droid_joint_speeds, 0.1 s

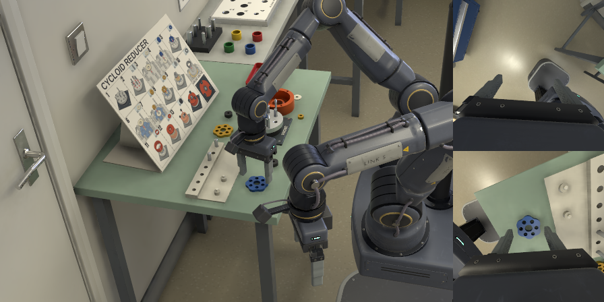R joints -20 49 24 89 -38 65 -14, 432 54 39, 0 0 -100, 97 -25 0, 67. L joints 7 -21 -27 105 -26 84 -4, 202 461 200, 0 0 -100, 47 -88 0, 110. Torso joints 406. Base. Camera -10 1367 1186, 29 -74 -61, -95 -30 -9

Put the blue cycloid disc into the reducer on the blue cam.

[0.02, 0.11, -0.07, 0.08, -0.08, -0.18, 0.05, 0.40, 0.00, 0.00, 0.00, 0.00, 0.00, 0.00, 0.00, 0.00, 0.000, 0.000, 0.000, 0.00]
